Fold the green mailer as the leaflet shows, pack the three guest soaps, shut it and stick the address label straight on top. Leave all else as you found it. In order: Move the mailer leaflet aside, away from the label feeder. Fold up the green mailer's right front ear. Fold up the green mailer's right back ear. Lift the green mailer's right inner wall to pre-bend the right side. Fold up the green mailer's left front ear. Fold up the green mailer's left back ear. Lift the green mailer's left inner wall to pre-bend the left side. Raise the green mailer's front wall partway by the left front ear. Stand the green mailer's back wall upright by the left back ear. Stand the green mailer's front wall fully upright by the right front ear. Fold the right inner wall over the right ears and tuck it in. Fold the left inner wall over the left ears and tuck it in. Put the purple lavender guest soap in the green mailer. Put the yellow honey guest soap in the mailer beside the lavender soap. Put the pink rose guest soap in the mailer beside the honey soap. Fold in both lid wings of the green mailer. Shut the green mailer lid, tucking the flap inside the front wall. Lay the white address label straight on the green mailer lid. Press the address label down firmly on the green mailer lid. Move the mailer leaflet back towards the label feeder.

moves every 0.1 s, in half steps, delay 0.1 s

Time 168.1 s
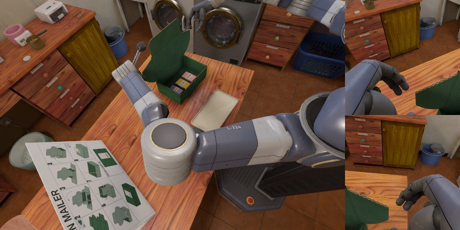C560 R512632454467587464429502570036t515521625i523572626m506572626r490540566l479539560e622602431 L447632376529587539582498443036t515478624i524427625m506428626r490460566l479461560e487574270

Le496562494
Re496496500 Le498564499
Le501562503
Le504566506
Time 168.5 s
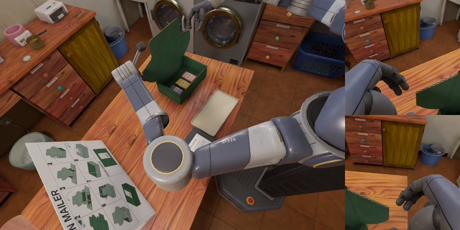C560 R512632454467587464429502570036t515521625i523572626m506572626r490540566l479539560e622602431 L447632376529587539582498443036t515478624i524427625m506428626r490460566l479461560e487587269

Le506566511
Le509564516
L504498501e511562521
L504498501e512558524
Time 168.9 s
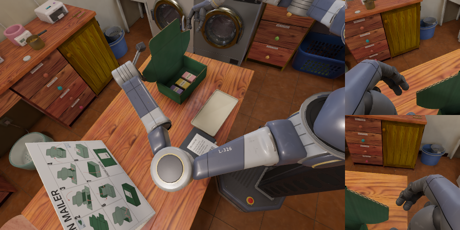C560 R512632454467587464429502570036t515521625i523572626m506572626r490540566l479539560e622602431 L447632376529587539582498443036t515478624i524427625m506428626r490460566l479461560e489601271

Le513554527
Le516552532
Le519552535
Le520548538
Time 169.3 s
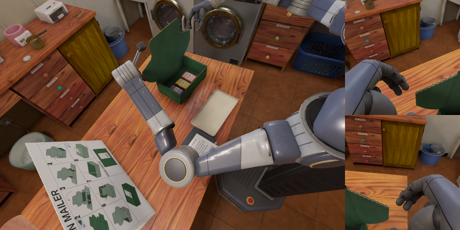C560 R512632454467587464429502570036t515521625i523572626m506572626r490540566l479539560e622602431 L447632376529587539582498443036t515478624i524427625m506428626r490460566l479461560e493613277

Le521542540
Le522538543
Le523534545
Le523530545
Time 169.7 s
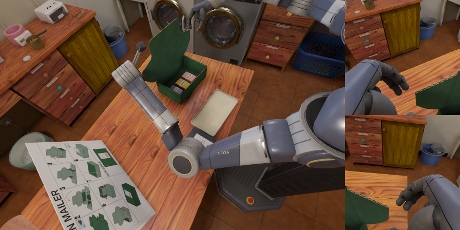C560 R512632454467587464429502570036t515521625i523572626m506572626r490540566l479539560e622602431 L447632376529587539582498443036t515478624i524427625m506428626r490460566l479461560e498622286

Le523526547
Le523522547
Le525518548
Le524514550
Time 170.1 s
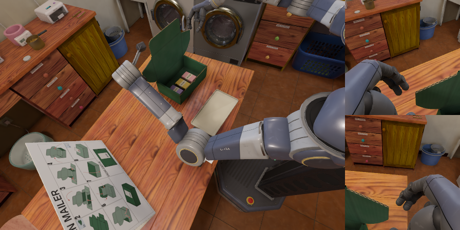C560 R512632454467587464429502570036t515521625i523572626m506572626r490540566l479539560e622602431 L447632376529587539582498443036t515478624i524427625m506428626r490460566l479461560e503628295

Rt500504500i500496500m500497500 Lt500498500i500502500m500503499e523510547
R493502491t500506500i500494500m500494500 L507502509500502500500t500496500i500504500m500506499
R482506485502496501500t500506500i500493500 L514506520500504500500i500504500m500505500e509500521
R476510480502494501500t500505500i500493500m500494500 L514510525501506503500t500497500i500504500m500504500
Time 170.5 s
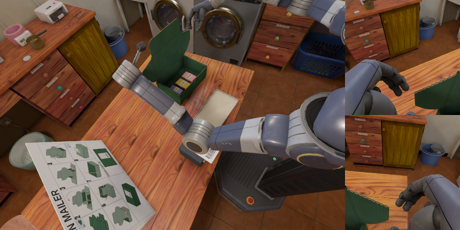C560 R510633453467587464429502570028t515525625i523568626m506568626r490540566l479539560e621602431 L448633377530587539582498442030t515476624i524430625m506432625r490460566l479461560e507630303

R476508478502494501500t500505500i500493500m500494500 L513510527501506503500t500497500i500504500m500504500
R479506481502494501500t500505500i500493500m500494500 L514508525499506502500i500504500m500505500
R484506485t500505500i500493500m500494500 L514504520t500497500i500504500m500504500
R491502490500498500500t500505500i500493500m500494500 Lt500497500i500504500m500505500
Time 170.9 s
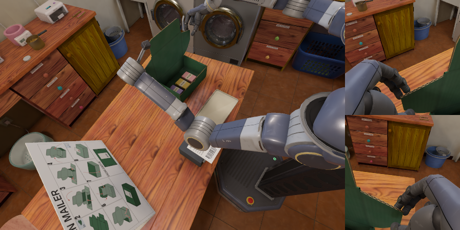C560 R505635449468587463426501567014t515531625i524559626m506561626r490540566l479539560e617603430 L451635383530588537579499439022t515473624i524435625m506437625r490460566l479461560e508630305

Rt500505500i500493500m500494500 L504500501t500497500i500504500m500505500
Rt500506499i500494499m500494499 Lt499496500i500505500m500505500
Rt500506500m500494500 L503498499500502500500i500505500m500505500
Rt500503500m500496500 Lt500496500i500505500m500505500
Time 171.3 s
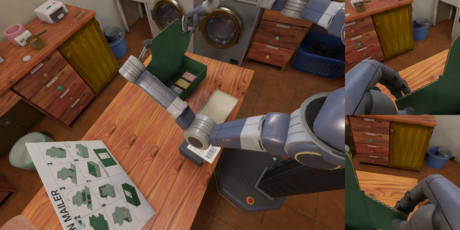C560 R504635448469588463425501566001t515537625i524552626m506554625r490540566l479539560e616603430 L451635384530588537579499439012t515469624i524440625m506443625r490460566l479461560e508630305

R503500497t500508497i499494498m500497498r500500499l500500499 Lt500496500i500505500m500505500
R510500491497510501500t502517493i497489496m499493495r500500497l500500497 L509498493501490498500t500496500i500505500m500504500
R516500485496522500500t503526488i496486494m499490493 L516500485501478496500t500496500i500505500m500503500
R520500480496528500500t503525489r500500497l501500497e524496505 L524500483502472494500t500496500i500504500m500501500
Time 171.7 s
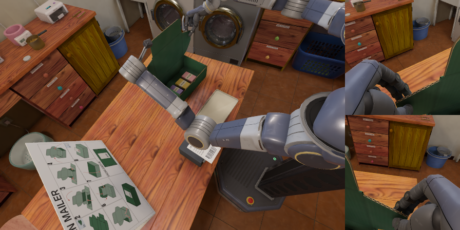C560 R505635447466587464429502570000t515538624i524551626m506552625r490540564l479539558e619603430 L452635383530587539582498442002t515464624i524446626m507448626r490460566l479461560e510632304

R519500479494528500500i496486494m499489494r500500497l501501498e520496503 L523500485502470494500t501494498i499503499m499504498r500500499l500500499
R516498480493528502500r500500497l501501498e512498502 L522500487501472492500t502485494i498506497m499509495r500500497l500500497
R512500479491530501500t504525489i495488495m499488494r500500497l500500498 L523502490501472492500t503477490i497510495m498514492l501500497
R511502476491530501500 L524502492503470493500t504477490i498508495r500500497
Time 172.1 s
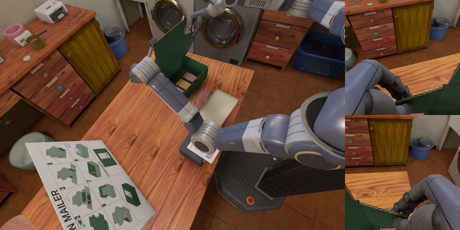C560 R509635444458585468446505584000t514538624i527548625m506553625r490540561l479540555e623603431 L456635380524585546592494462000t514462624i523450625m507447626r490460564l479461558e515638303

R511502472491528501500t506525489r500501497l500500498 L526500495503470493500t504477490i498509496m497515492r500500497l501499497
R508502469491528501500 L529502498503472493500
R504502467493528502500 L530502501505472493500t505478491i498508497r499500497l500500498
R502504467492528503500i493488495r499501498l500501498e484506496 L530504501505472493500t506478491r499500497l500500498
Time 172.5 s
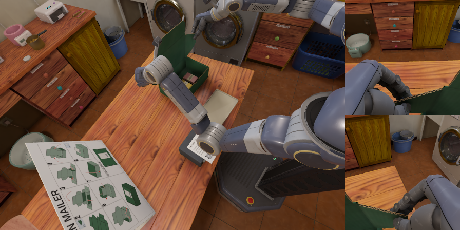C560 R512636441451583474467510594000t515539624i527548625m508553625r490541558l479540553e624605431 L460635379516583553598491484000t513461623i524450624m507448625r491460561l479460555e521642303

R499504468492528503500e482508495 L529506503503472493500
R499504468492528503500e479510494 L528506504504472491500r500499497l500499498
R498506467492528505500t505525489i492486494r500502499l500501499e475512493 L526508506505472491500
R495506468492528505500e473512492 L525508507507470494500
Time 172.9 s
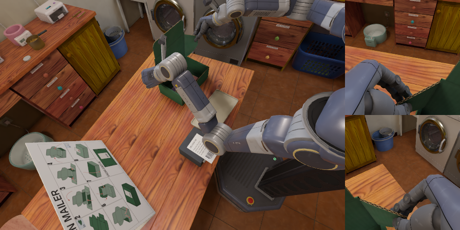C560 R513636436444581482489514598000t516538624i527549625m508551624r490542556l478541551e621606430 L465636378508581559599486506000t515462624i524450625m506450625r490459558l479460553e525644305

R495508468492530505500e469514490 L527508508507470494500t504476490i497510496m499512494r500499499l500499499
R494508470493530506500t505526488m498491495e466514489 L527508508507470494500
R494508470493528506500e464512488 L524510509507470494500
R492508469493528506500 L524510511507472492500r500499499
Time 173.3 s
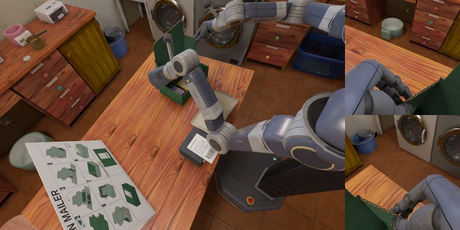C560 R513636432437577492511519598000t516537625i527549625m507550624r490543556l478542550e615609428 L470636379496577564594482529000t515463624i523450625m502450625r490458557l478459551e530646307

R490508470493530506500 L524510511507472492500
R487508472492530505500t505527488m498492496 L523510513507470492500
R487508472491528507500 L522510515509470493500
R487508472493528508500e460508481 L521510517511470494500
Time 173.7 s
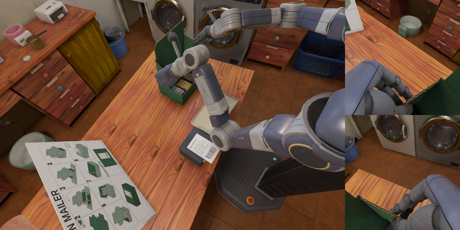C560 R511637428432574505533525591000t516537624i527549625m507551624r490543556l478542550e607612424 L473637381483574565584476549000t515464624i523450625m502450625r490458556l478459551e533646310

R487508472495528509500i492485493e460506481 L520510516511472494500
R495514473498518510500 L521518508511482498500t502474489i497510495m503513492
R507524475502506511500 L522526498512494502500
R516534476508500512500e522542487 L525534490512500509500
